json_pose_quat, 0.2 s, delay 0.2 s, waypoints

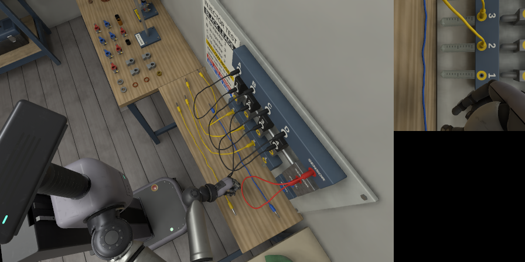R 466 -176 898, 44 -49 -76, 88 39 26, 10, tips 13 24 104, 13 55 105, 6 37 62, -8 34 55. Base. Camera 342 -254 1819, 10 38 -92, 89 -44 -8
{"arm": {"position": [0.466, -0.176, 0.898], "rotation": [0.341, 0.545, 0.762, -0.076], "gripper": 0.010, "thumb": [0.013, 0.024, 0.104], "index": [0.013, 0.055, 0.105], "middle": [0.006, 0.037, 0.062], "ring": [-0.008, 0.034, 0.055]}, "base": [0.000, 0.000, 0.000]}

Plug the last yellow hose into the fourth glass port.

{"arm": {"position": [0.438, -0.190, 0.895], "rotation": [0.285, 0.626, 0.700, -0.190], "thumb": [0.013, 0.023, 0.104], "index": [0.013, 0.054, 0.105], "middle": [0.005, 0.036, 0.062]}}
